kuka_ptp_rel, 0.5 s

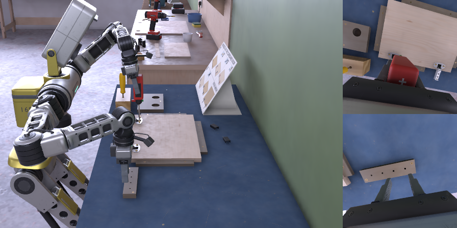R joints 113 90 -103 119 -86 98 -151, 328 -401 911, 0 0 -100, 0 -100 0, 45. L joints 126 35 -95 118 111 -89 80, 358 97 1036, 22 1 -98, -2 -100 -1, 42. Torso joints 320. Base. Camera 419 -1593 1647, 5 92 -40, 100 -5 1

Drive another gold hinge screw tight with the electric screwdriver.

R: PTP_REL {A1 0.04, A2 0.00, A3 0.02, A4 0.02, A5 0.02, A6 0.05, A7 0.02}
L: PTP_REL {A1 -0.18, A2 0.07, A3 -0.12, A4 0.27, A5 -0.25, A6 0.19, A7 0.16}
L: GRIP(31.9)
